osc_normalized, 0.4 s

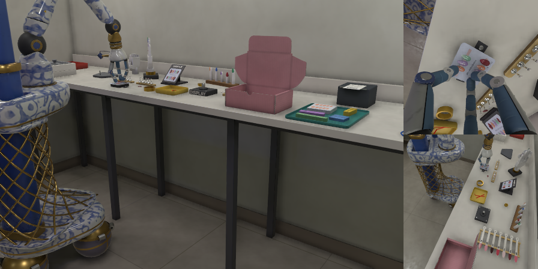R 387 -240 844, 10 -4 -99, 90 -42 11, 18, tips 0 -34 147, 7 5 147, -7 5 147. Base. Camera -1387 -1100 1153, 92 23 -30, 24 -97 -1

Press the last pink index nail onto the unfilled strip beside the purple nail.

[0.041, -0.019, -0.025, -0.049, -0.100, 0.001, 0.76, 0.000, 0.000, 0.000, 0.000, 0.000, 0.000, 0.000, 0.000, 0.000, 0.000, 0.000, 0.000]
